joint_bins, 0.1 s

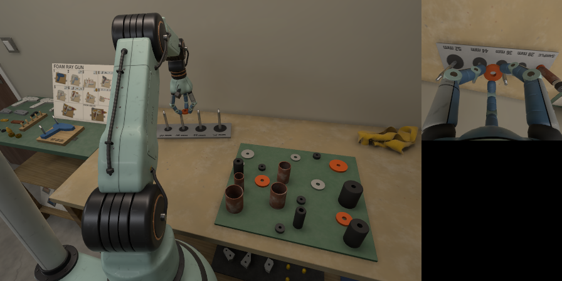R joints -15 41 71 -2 63 -60, 585 158 149, 0 -1 -100, 24 97 -1, 31, tips 0 -21 146, 22 13 146, -21 12 147. Torso joints 300. Base. Camera -204 -253 664, 73 29 -62, 30 -95 -9

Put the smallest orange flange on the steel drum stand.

121 134 115 127 134 134 29 128 128 128 128 128 128 128 128 128 128 128 128 128
